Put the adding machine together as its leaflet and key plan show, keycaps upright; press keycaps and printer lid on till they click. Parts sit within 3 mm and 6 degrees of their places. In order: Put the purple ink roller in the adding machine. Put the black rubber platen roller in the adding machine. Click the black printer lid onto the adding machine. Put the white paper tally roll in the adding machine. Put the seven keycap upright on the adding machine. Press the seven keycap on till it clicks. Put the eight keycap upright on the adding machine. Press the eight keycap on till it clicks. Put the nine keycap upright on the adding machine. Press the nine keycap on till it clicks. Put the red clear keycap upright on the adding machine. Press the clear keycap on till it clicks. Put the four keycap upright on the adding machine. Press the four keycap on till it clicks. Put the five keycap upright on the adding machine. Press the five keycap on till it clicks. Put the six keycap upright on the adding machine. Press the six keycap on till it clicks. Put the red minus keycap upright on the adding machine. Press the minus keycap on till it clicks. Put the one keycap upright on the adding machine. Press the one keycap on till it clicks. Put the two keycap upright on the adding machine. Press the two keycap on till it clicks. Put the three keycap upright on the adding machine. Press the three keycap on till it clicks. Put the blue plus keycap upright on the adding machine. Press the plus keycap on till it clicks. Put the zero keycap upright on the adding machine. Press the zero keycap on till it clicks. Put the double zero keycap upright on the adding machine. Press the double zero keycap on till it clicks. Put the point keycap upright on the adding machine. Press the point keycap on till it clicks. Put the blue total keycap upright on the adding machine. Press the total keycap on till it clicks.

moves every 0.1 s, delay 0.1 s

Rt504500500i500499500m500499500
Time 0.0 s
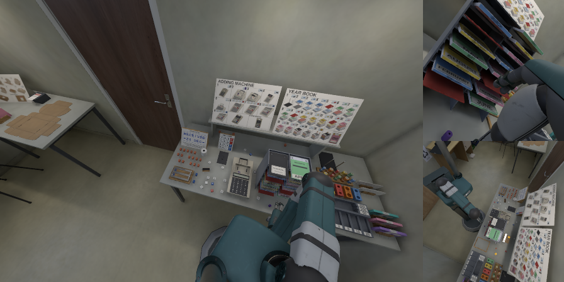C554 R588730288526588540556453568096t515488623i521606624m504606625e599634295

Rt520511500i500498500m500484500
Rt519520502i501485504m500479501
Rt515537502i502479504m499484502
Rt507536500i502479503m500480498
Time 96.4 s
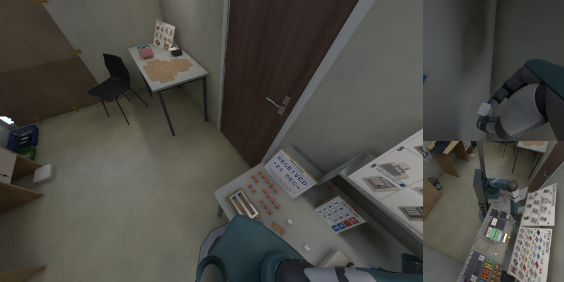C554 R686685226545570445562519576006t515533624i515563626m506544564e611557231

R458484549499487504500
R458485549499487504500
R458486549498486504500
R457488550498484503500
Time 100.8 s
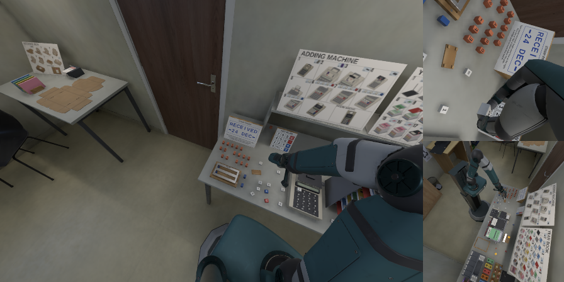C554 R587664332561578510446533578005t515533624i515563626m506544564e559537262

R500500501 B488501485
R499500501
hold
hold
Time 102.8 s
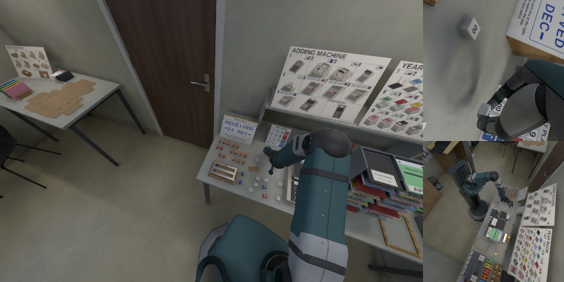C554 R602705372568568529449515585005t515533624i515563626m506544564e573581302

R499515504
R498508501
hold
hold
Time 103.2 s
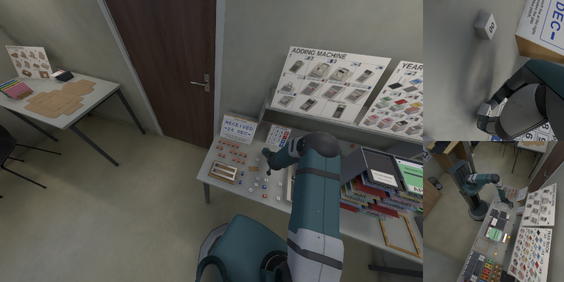C554 R601709373568567530449514585005t515533624i515563626m506544564e573585304

hold
Rt501505499i501494498
Rt500502500i500498500
Rt500499500i500501500
Rt500497500i500503500
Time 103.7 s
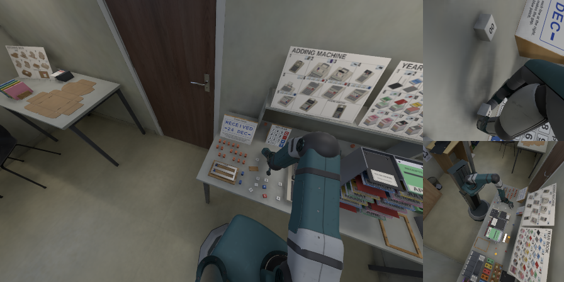C554 R601709373568567530449514585007t515532625i515563626m506544564e573585304

Rt500495500i500505500
Rt500492500i500507500m500499504
Ri500505500m500500504
Rt501497500i500502500m500500504
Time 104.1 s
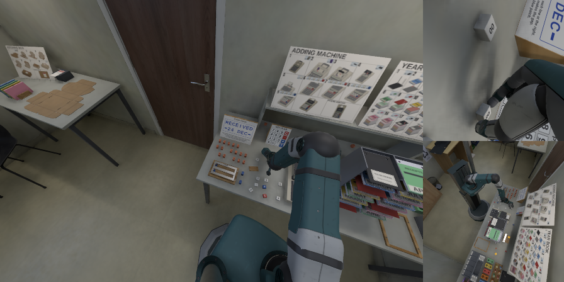C554 R601709373568567530449514585017t514525625i515570626m506543567e573585304

Rm500500502
Rm500500502
Rm500500502
Rm500500502
Rm500500502
Rm500500502
Rm500500502
R500498500m500500502
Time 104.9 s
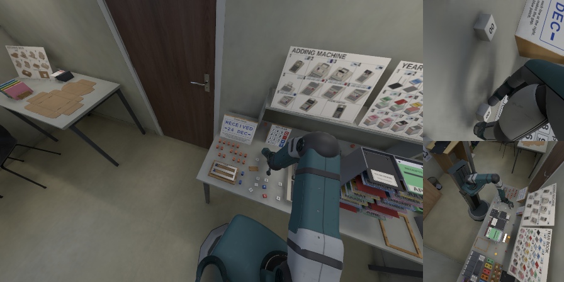C554 R601709373568567530449514585017t515524625i515570626m506543572e573585304

R500488500m500500502
R500477500
R500468500500500500500
R500467500
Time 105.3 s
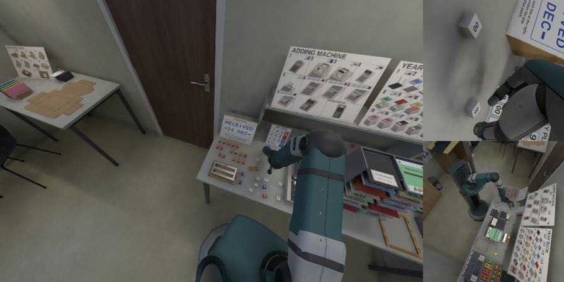C554 R601701373568567530449513585017t515524625i515570626m506543573e572578301

R500478500
R501491500
hold
hold
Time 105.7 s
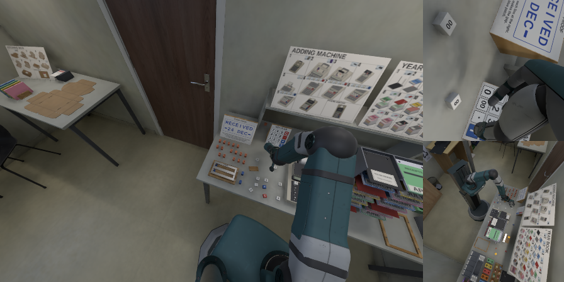C554 R601695373568567530449514585017t515524625i515570626m506543574e571573299

Rt507507500i504497500m499495502
Rt515519498i505485498m499497505
Rt515518498i505485498m500498506
Rt513513498i502485497m500499507
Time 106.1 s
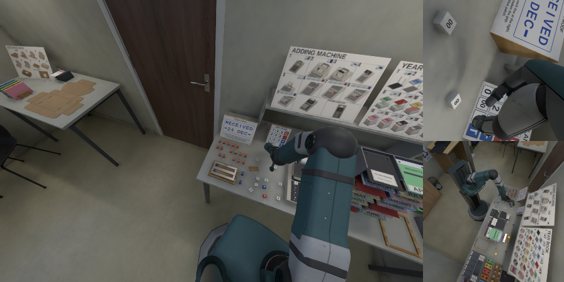C554 R601695373568567530449514585000t528538624i520559625m506540578e571573299

Rt511505498i501488497m500499506
Rt509501498i500492497m500498506
Rt509500498m500499506
Rt508500498m500499506
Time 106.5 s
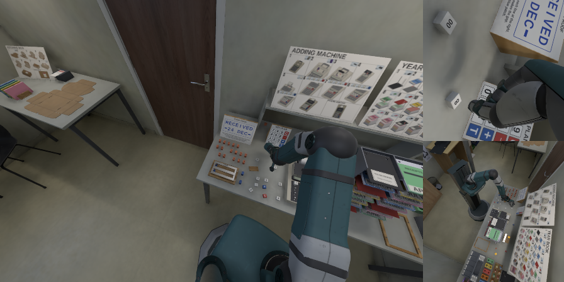C554 R601695373568567530449514585000t539543621i521547621m506538586e571573299

Rt507500499m500499506
Rt507500498m500499506
Rt507500498m500499506
Rt507501498m500500506
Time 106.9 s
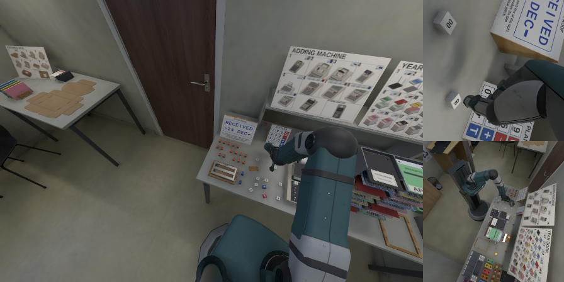C554 R601695373568567530449514585000t548543619i521547621m506537594e571573299

R500500500499499499500t507501498m500500506
R498500500494495496500t506501497m500500506
R497500501489490493500t506501497m500501506
R495500503482484489500t506501497m500501506
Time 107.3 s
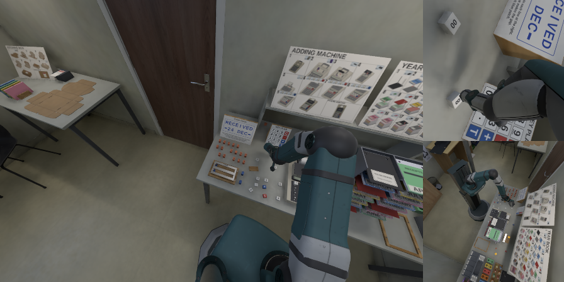C554 R601696373569566529444523580000t556544616i521547621m506537601e571573299

R494501503478478487500t506500497
R493501502476475486500t506500497
R493502501476473488500t504500498
R492502500476472489500
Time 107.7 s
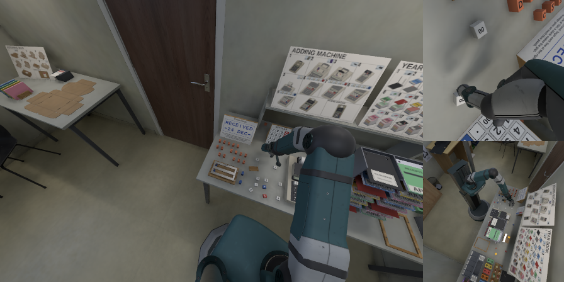C554 R599696374571563532431552550000t563544613i521547621m506538605e569572299

R493503499476471491500
R494502498477471493500
R494502497478471495500
R494502496479471497500
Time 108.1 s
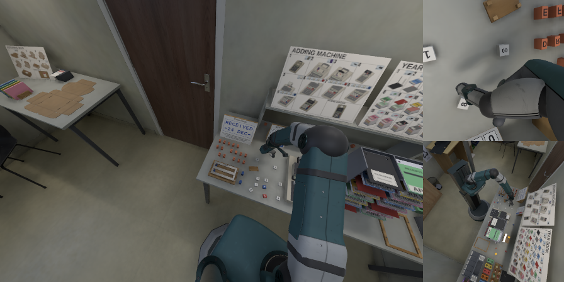C554 R595697374564566539428570499000t564545613i521547621m506538605e568574300

R495502496480472499500
R497501496484476500500
R498501496488481501500
R498500497491487501500
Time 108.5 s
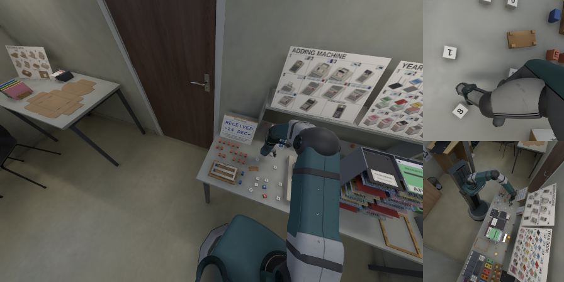C554 R593698372549576542438565456000t564545613i521547621m506538605e567578303

R499500498494491501500
hold
R500500500499499500500
hold
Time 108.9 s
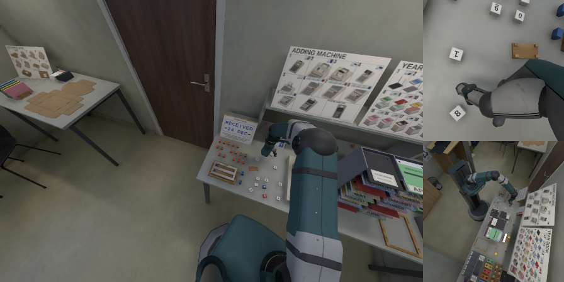C554 R592698372543580542442560445000t564545613i521547621m506538605e568581304

hold
R510508508500509500500t500501500
R518516516500517500500
R520523518500519500500
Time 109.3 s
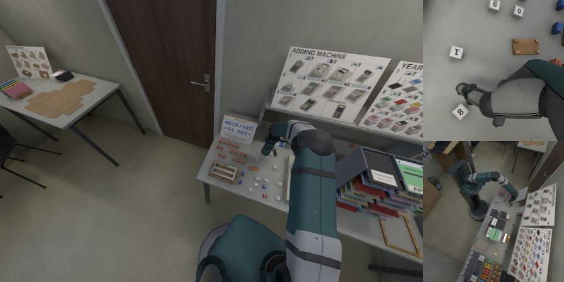C554 R595700374547580538438560449000t564545613i521547621m506538605e569583305

R515524515500517500500t501500500
R509521508501511500500
R503516503
R500509500
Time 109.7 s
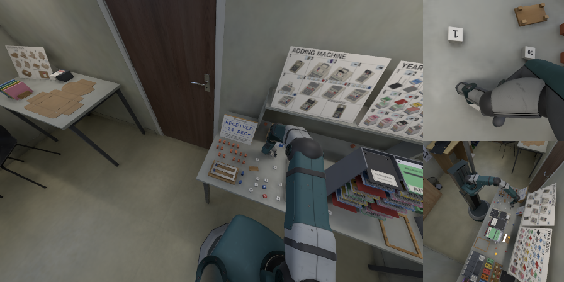C554 R600710378553580528429560463000t565545613i521547621m506538605e572599309

hold
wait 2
Rt497503500
hold
Rt497503500
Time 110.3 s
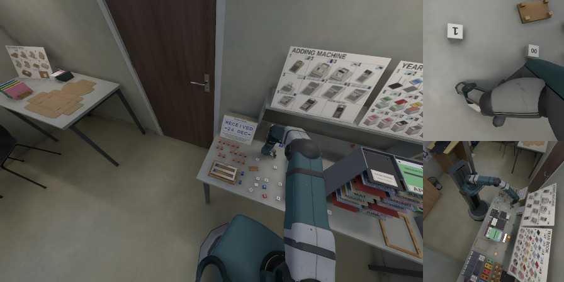C554 R600711378553580528429560463000t564546613i521547621m506538605e572599309

Rt497502500
Rt497502500
Rt497501501
Rt497500501
hold
Rt498500501
Rt498500501
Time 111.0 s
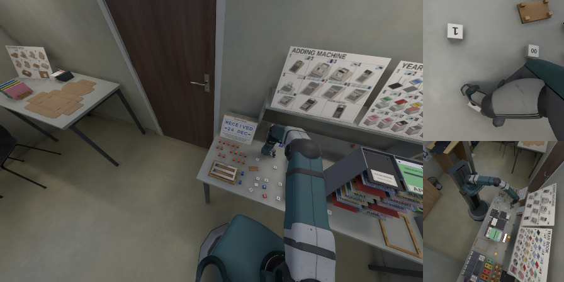C554 R600711378553580528429560463000t558549614i521547621m506538605e572599309

Rt498500501
Rt498500501
Rt498500501
Rt497500501
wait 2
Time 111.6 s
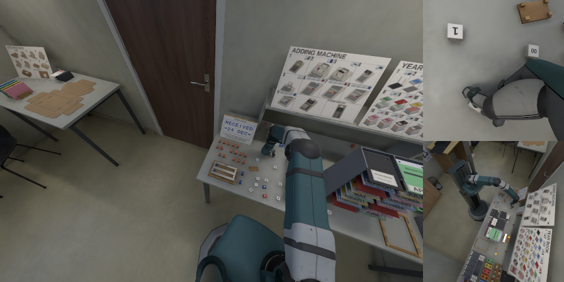C554 R600711378553580528429560463000t554549616i521547621m506538605e572599309

R501498500t498499501
R502490499500504500500
R503480497500510500500t498499501
R506476493501522500500i500499500
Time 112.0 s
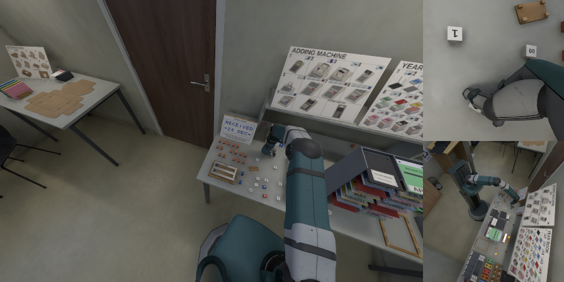C554 R601708378554580526428560466000t553548616i521547621m506538605e572598308

R509478489501532500500
R512481488501538500500
R513483486502539500500
R514485484502539500500
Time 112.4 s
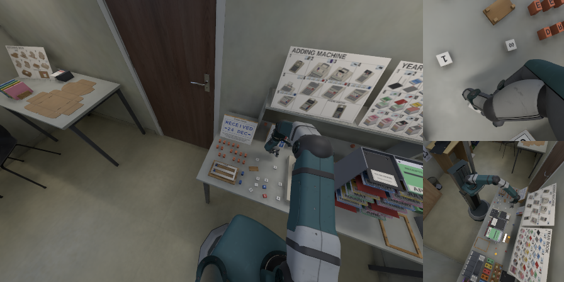C554 R605699373561579501421561502000t553547616i521547621m506538605e573590306

R515486482502539501500
R516488481502539501500
R516490479502538501500
R516491477502538501500
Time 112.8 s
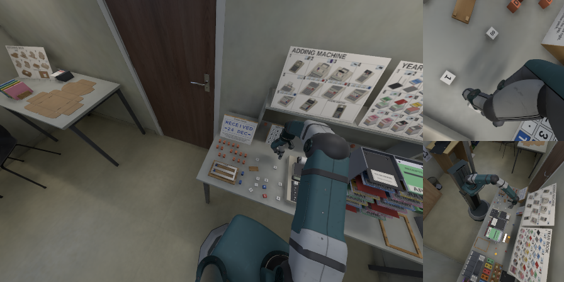C554 R611693363550581468437559550000t553547616i521547621m506538605e579582301

R516491476502539501500
R516493474503539501500
R515494473503539501500
R514494472503538501500
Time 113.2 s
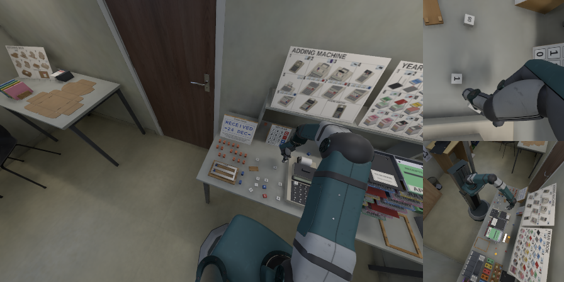C554 R616691353529583452467556576000t553547616i521547621m506538605e582577297

R514494472503538502500
R514495471503539502500
R513496470503539502500
R511497470504539502500
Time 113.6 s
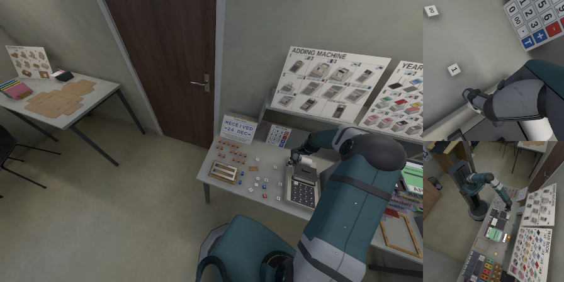C554 R621689339494585448518552584000t553547616i521547621m506538605e587568288

R510497471504538502500
R509498471504538502500
R508499471504538502500
R506501472505538502500
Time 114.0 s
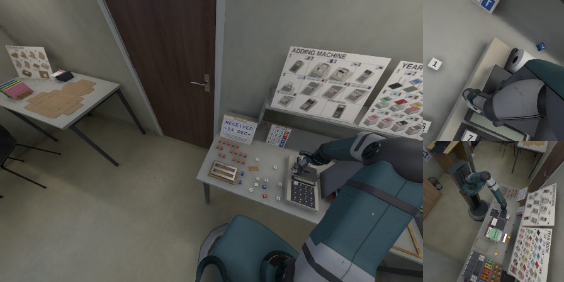C554 R623688329470587462554548569000t553547616i521547621m506538605e590563282

R505502474505538502500
R503503475505538503500
R502505476505538503500
R502507479506538503500
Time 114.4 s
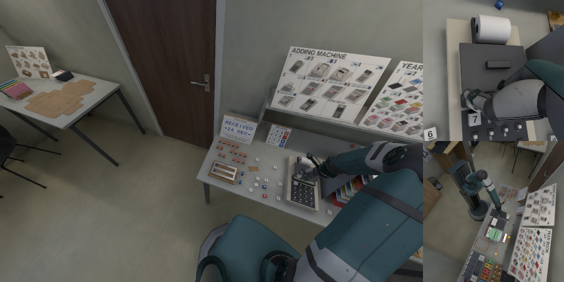C554 R623689319452588495583547529000t553547616i521547621m506538605e591557274

R501509481506538503500
R500511483507537503500
R499511485507535503500
R499511488506529503500
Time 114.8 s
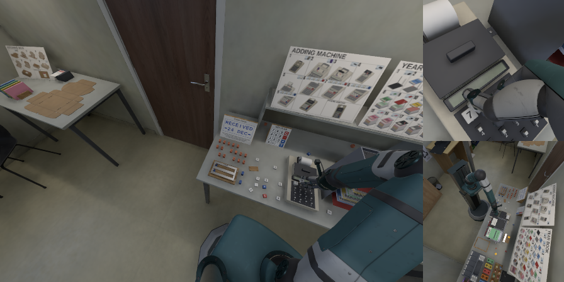C554 R623693314454585525587549492000t553547616i521547621m506538605e593556271

R499510491504522502500
R500511494503513501500
R500512497501505500500
R500509499
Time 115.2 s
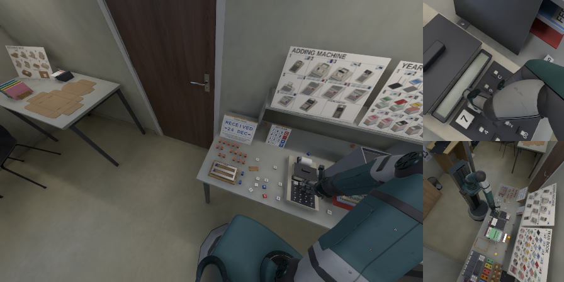C554 R623697312461582541581552472000t553547616i521547621m506538605e594557271

hold
hold
hold
R500501499500499500500
R500501499500498499500
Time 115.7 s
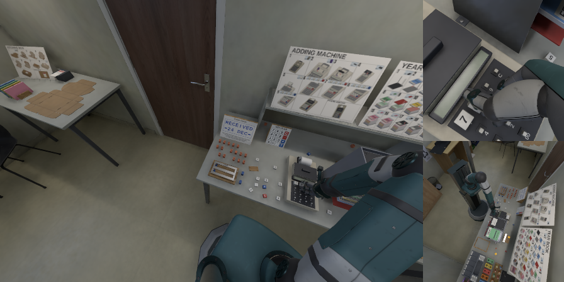C554 R623699311461582541581552472000t553547616i521547621m506538605e595559272

R500502499500498500500
R500502500
R501502500
R501502501
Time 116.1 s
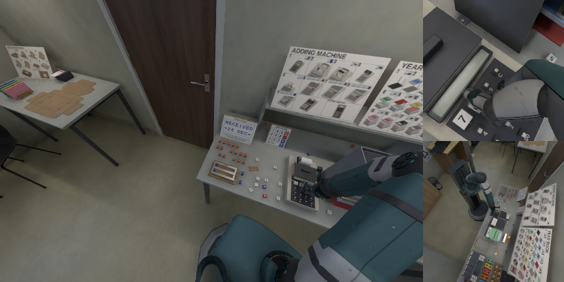C554 R623699311460582540581552474000t553547616i521547621m506538605e596560273

R501501501500500500500
R501501501
hold
R500500499
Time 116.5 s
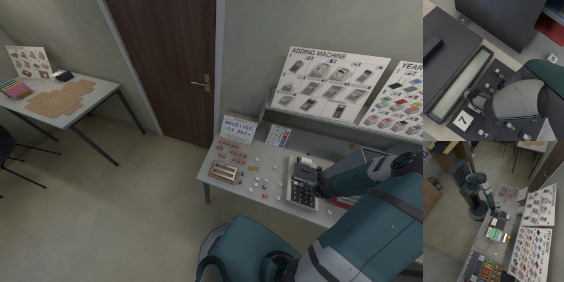C554 R623700311460583540581552474000t553547616i521546621m506538605e596560273

R499500499
hold
hold
hold
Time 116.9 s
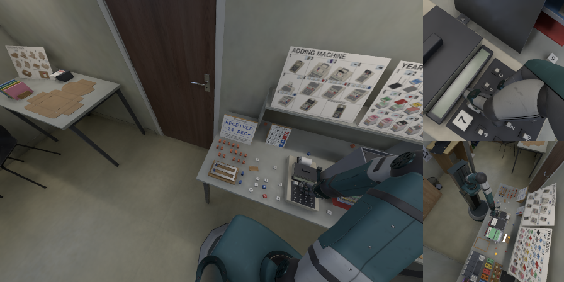C554 R623700311460583540581552474000t553547616i521546621m506538605e596560273

Rt502496501i500501500
hold
Rt502496501
Rt502497500
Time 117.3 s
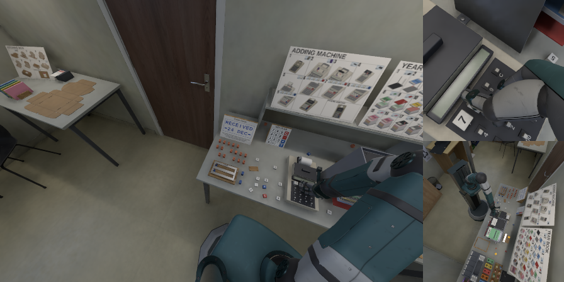C554 R623700311460583540581552474000t555544617i521547621m506538605e596560273

Rt500499500
hold
Rt500501500
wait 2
R499500500t507501497
R498499499500501500500
R498499499t507501497
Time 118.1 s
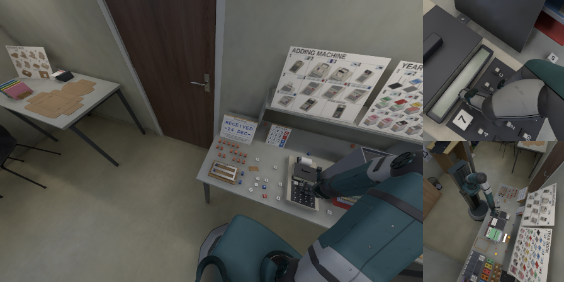C554 R623700311460582540581552474000t559544616i521547621m506538605e596560273

Rt504501498
R500500501500500500500
R501500503
hold
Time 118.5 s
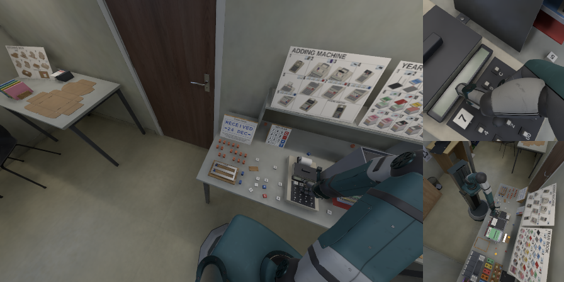C554 R623700312460582541581552473000t564545613i521547621m506538605e596560273

hold
R500500499
R500500498
R500500498
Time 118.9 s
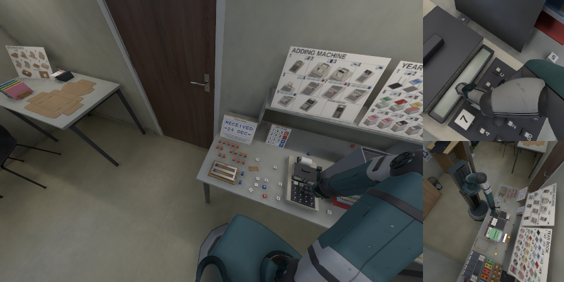C554 R623700312460582540581552473000t564545613i521547621m506538605e596560273

hold
hold
hold
R501491500501500499500
R501483501503500497500
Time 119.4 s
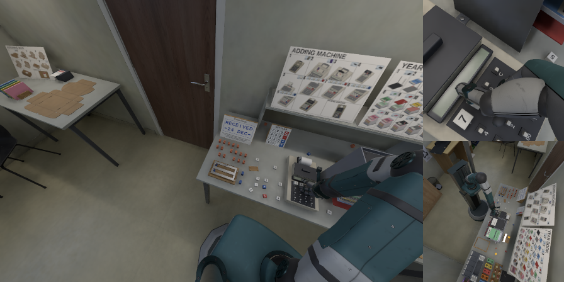C554 R623700311460582541581552473000t564545613i521547621m506538605e596560273

R504483506505500495500
R507491511506499494500
R506501510504499496500
R503507505502500498500
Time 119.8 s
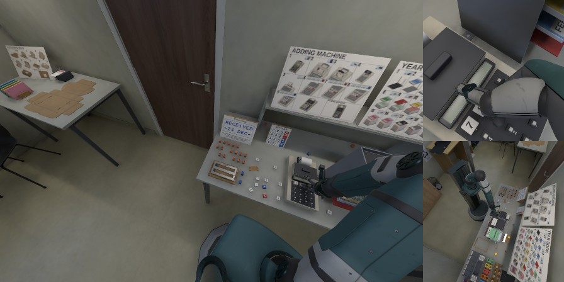C554 R625694314466582546585548477000t564545613i521547621m506538605e594556271

R501509502
R500509501
R500508500
R500507499
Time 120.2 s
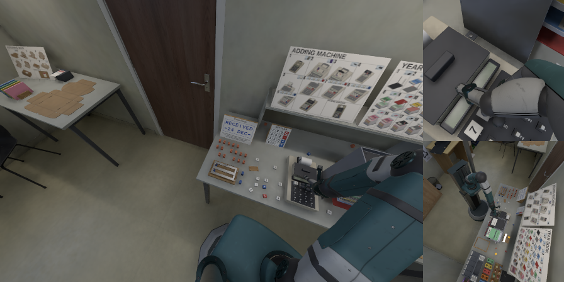C554 R626698315467582547585547478000t564545613i520544619m506538605e595560273

R499508499i501506503
R499508500i501511506
Ri501514507
Ri501519508
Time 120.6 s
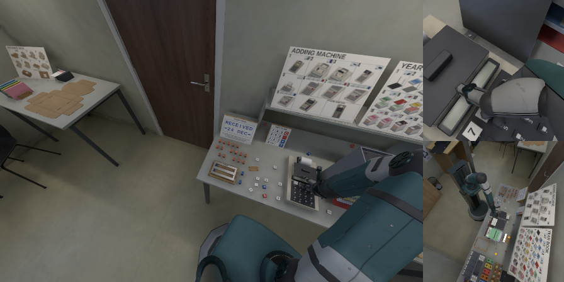C554 R626699316467582547585547478000t564545613i520541618m506538605e596561274

R498506500
hold
R498505500i501519508
R497495500
R493485501499500502500i502519508
R479479506496501506500i503519507
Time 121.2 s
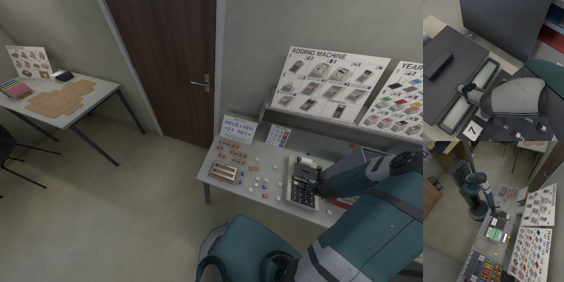C554 R625697315467582547585548478000t564545613i520549622m506538605e594558272

R462481510493502511500i503509502
R449491510491503513500i500493497
R445502508490503512500i498487495
R448510505490502510500i498487496
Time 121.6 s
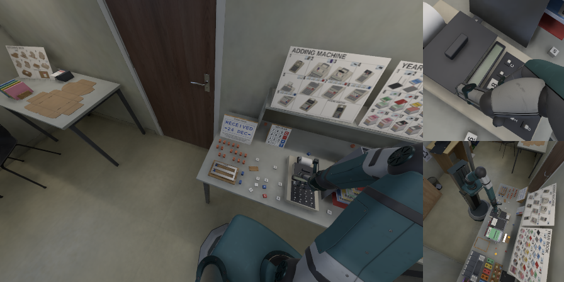C554 R609691318457580541577557470000t564545613i523558625m506538605e584553275

R454512504490501508500
R463512502492500506500
R472511500495499503500i500498499
R481509498497499502500
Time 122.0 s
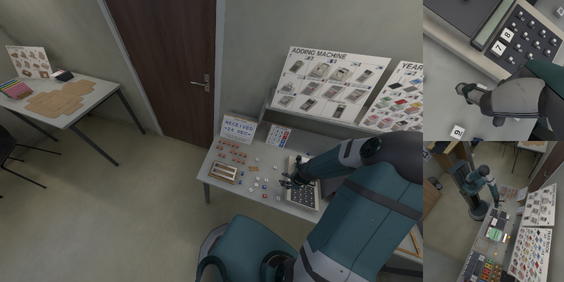C554 R592696319449580532570560462000t564545613i521548622m506538605e579556281

R487506499498500501500
R493503500
hold
hold
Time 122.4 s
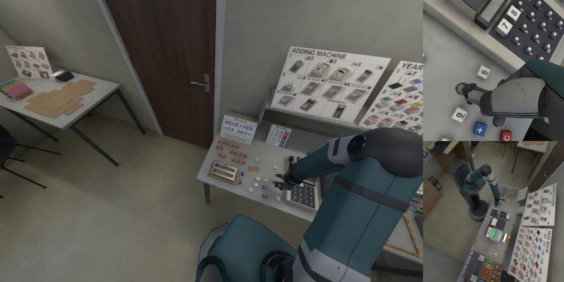C554 R587698319448580530570560461000t564545613i521547621m506538605e578557283

hold
R491508504500497500500
R482516508500494500500
R480523509500493500500
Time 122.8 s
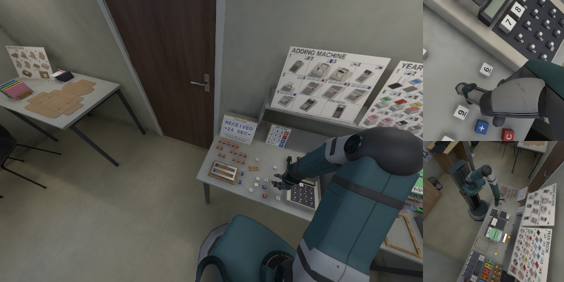C554 R584700320447580528571560463000t564545613i521547621m506538605e577557284

R485525507500495500500
R493521504
R498515501
R500508500
